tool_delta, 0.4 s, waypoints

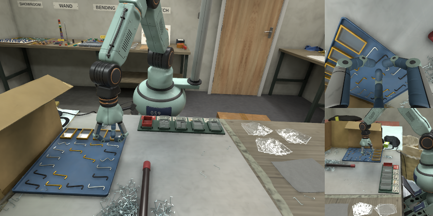R -166 434 582, 0 100 1, 11 1 -99, 17, tips 0 -17 133, 14 8 132, -15 8 132. Base. Camera 488, 2 45 89, 100 -4 0

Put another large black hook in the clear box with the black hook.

R476513510500499526501t500499500i500500500m500500500
